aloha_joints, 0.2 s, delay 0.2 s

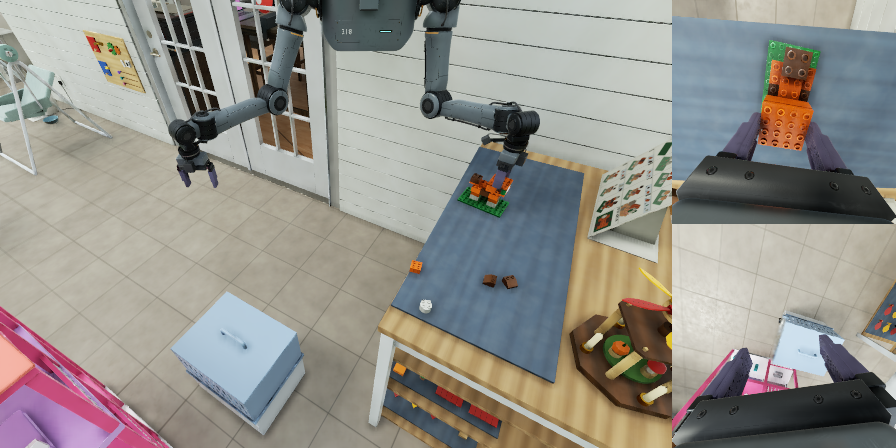R joints 16 15 41 74 1 -96 -44, 415 -602 947, 0 0 -100, 0 100 0, 94. L joints 12 0 41 97 -26 -108 41, 416 472 988, 0 0 -100, -82 57 0, 63. Torso joints 611. Base. Camera 1385 -21 1698, -71 -6 -70, -6 100 -2
[0.208, 0.003, 0.707, 1.686, -0.460, -1.878, 0.708, 0.67, 0.280, 0.257, 0.720, 1.294, 0.010, -1.672, -0.767, 1.00, 0.611, 0.000, 0.000, 0.000]

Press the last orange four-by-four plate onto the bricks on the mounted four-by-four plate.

[0.208, 0.001, 0.710, 1.689, -0.460, -1.879, 0.705, 0.81, 0.281, 0.257, 0.720, 1.293, 0.010, -1.671, -0.767, 1.00, 0.611, 0.000, 0.000, 0.000]
